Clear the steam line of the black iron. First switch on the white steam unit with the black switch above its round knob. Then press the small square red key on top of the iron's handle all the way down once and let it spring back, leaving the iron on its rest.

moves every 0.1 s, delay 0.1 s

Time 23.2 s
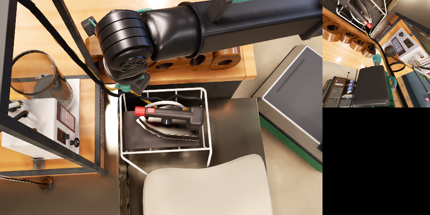C574 R482649302491600502443497418040e508610310

hold
R500501499500503501500
R500504496499506502500
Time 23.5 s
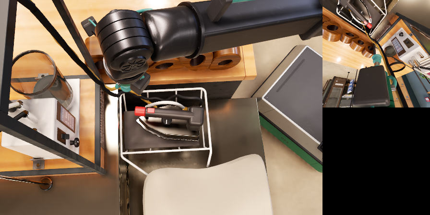C574 R482649302491600502443497418040e508610310

R500507493498511504500
R500509492497515506500
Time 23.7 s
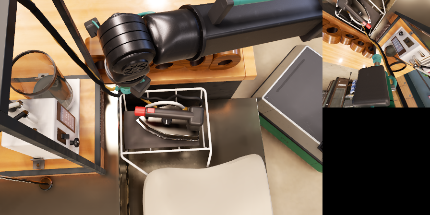C574 R482651301488599502436494424040e510611308

R499510491497517507500
R498510491497517506500
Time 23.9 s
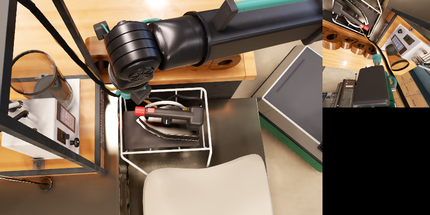C574 R482653299484599502429490430040e511613308

R497510491496516506500
R497511491495516507500
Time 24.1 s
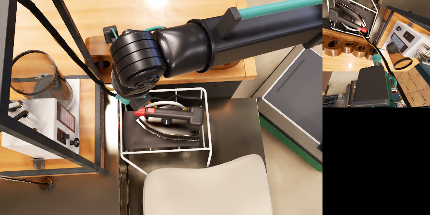C574 R481655297480598502421485440040e512615306

R497511491495517507500
R496511492495517506500
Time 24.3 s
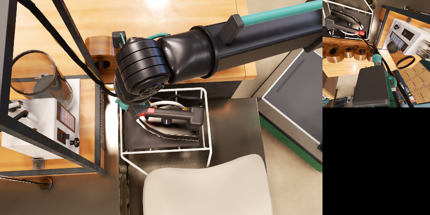C574 R480658295473596501414477455040e515619304

R495510493494516506500
R494510493493516507500
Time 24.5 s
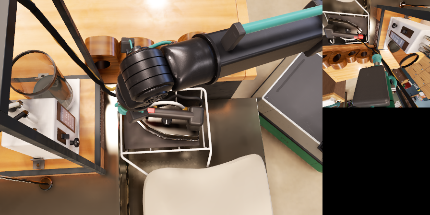C574 R479660293470595500411472464040e515620303

R494510493493516507500
R493510493494516506500
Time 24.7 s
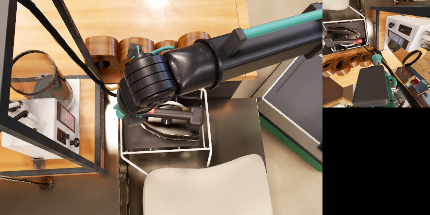C574 R478662292465594499409466477040e516623302

R493511494493516506500
R492510495492515506500
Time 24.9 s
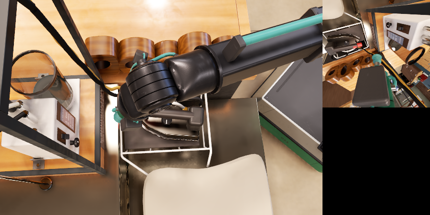C574 R476665290461592500408461490040e517626301

R492510495492515506500
R491510495492515506500
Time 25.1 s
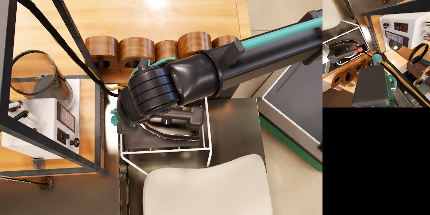C574 R475667289457590499410457503040e517629300

R491510496491515507500
R491510497490515507500
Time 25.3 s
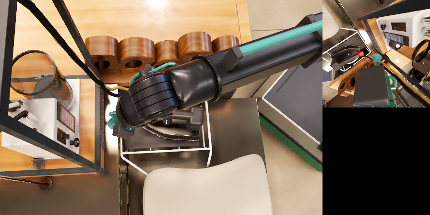C574 R472669288452588498413453516040e518632299

R490509498490515506500
R490509498490514505500
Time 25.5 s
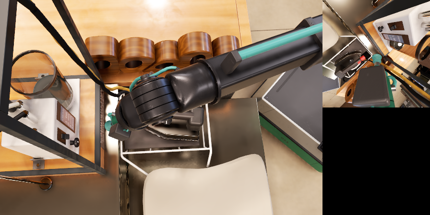C574 R470671287447585498418450530040e518635299

R490510497490514505500
R490509498490514506500
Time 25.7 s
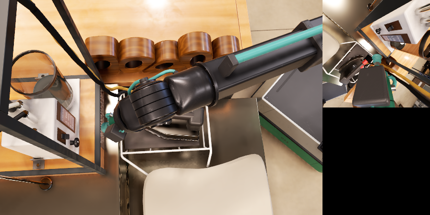C574 R468674287443582497426450545040e517640298

R490508499490512506500
R491507499491511504500
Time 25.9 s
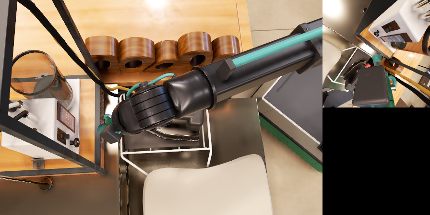C574 R465676286439579497433451556040e517643298

R494505499493508503500
R496504499495506503500
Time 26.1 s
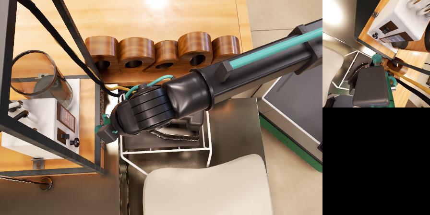C574 R464677286437577496438453563040e517644298

R498502501497503501500
hold
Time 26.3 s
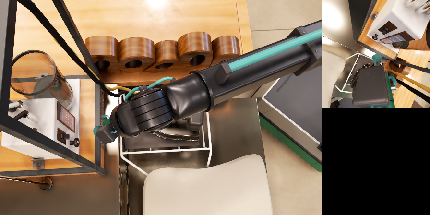C574 R463678286436577496441454566040e517645298

hold
R500500500
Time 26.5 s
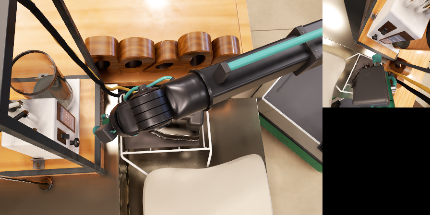C574 R463678286436577496441454566040e516645298

hold
R496503499498503500500
R491508497495506500500
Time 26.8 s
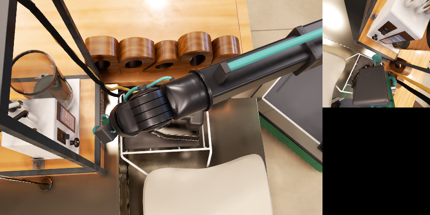C574 R463678286436577496441454566040e516645298

R485514496493509500500
R479518498491512499500
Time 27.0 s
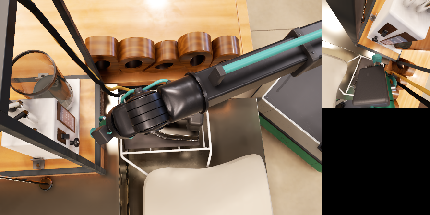C574 R459681285436576496446459574040e513648297

R477518499489513499500
R477515499488513500500
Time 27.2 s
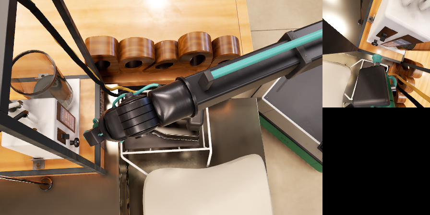C574 R455685285436577497452463580040e510650297

R480510499490512500500
R484505499493509499500
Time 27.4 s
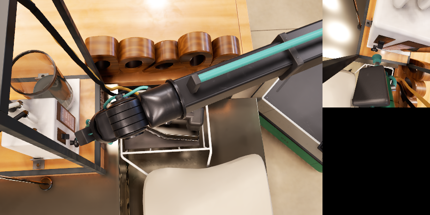C574 R449688285436576496462472588040e503654296

R488500499496505499500
R493496500498502500500
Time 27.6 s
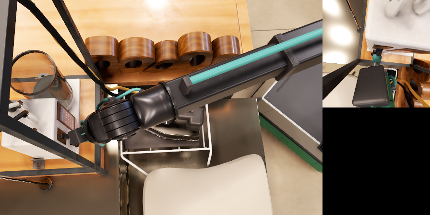C574 R447688284436577497465475590040e502654296

R497494500
R499492500
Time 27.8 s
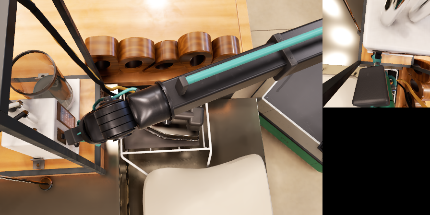C574 R446687284436577496466476591040e500654296

R500492500
R500493501
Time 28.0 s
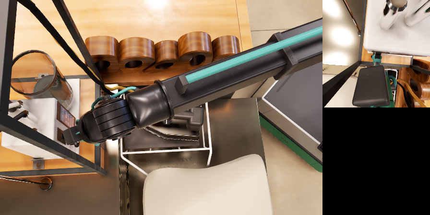C574 R446685284436577496466476591040e500652296

R502493501
R504493501
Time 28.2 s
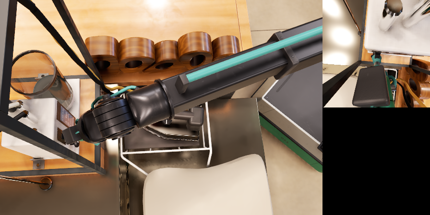C574 R446684284436577496466476591040e500650296

R504495500
hold
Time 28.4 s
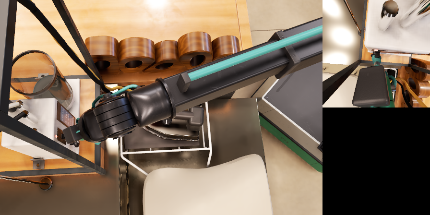C574 R447683284436577496466476591040e501650296

hold
hold
R502499501
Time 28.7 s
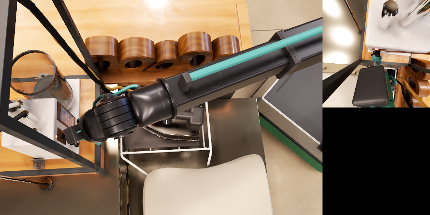C574 R447683284436577496466476591040e501649296

R510499502
R520499503
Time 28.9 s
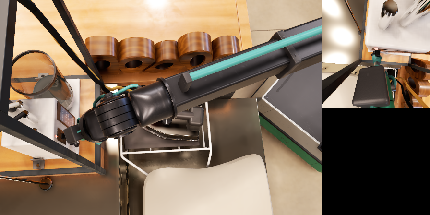C574 R447683284436577496466476591040e501649296

R531501508499500499500
R539503513498501498500
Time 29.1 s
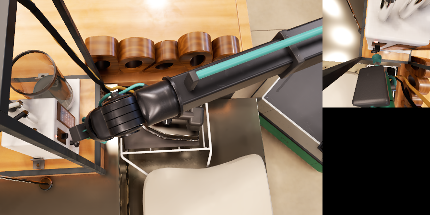C574 R453683285436577496466476591040e508649298

R544507520496504498500
R546511525494505497500
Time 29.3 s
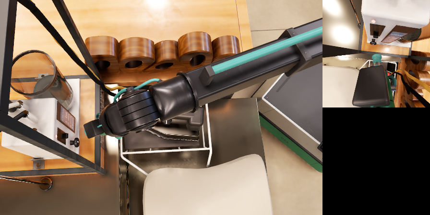C574 R460683288437577496467478592040e513650300

R546516529493506496500
R541520530493506495500
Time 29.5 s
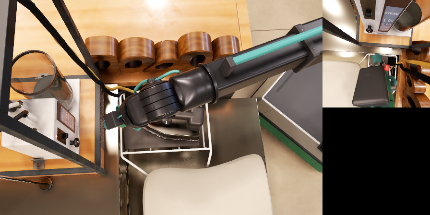C574 R473687295439579494471484594040e527653309

R537527530493506495500
R532532528494507495500
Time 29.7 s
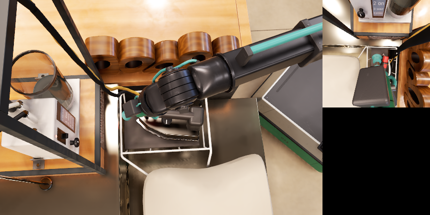C574 R480690300441580493474489596040e531655313

R523534521495506496500
R514534514495505497500
